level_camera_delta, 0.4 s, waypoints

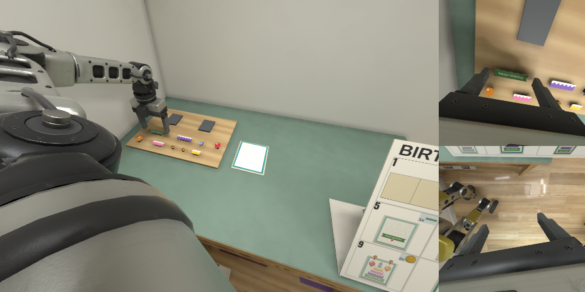R 388 287 -104, 0 100 0, 100 0 -7, 100. L -243 434 555, 0 100 0, 95 0 -31, 88. Base. Head 49 44. Camera 1324, 0 69 72, 100 0 0

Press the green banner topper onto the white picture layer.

L499510501500499501500 B500500500 E500500
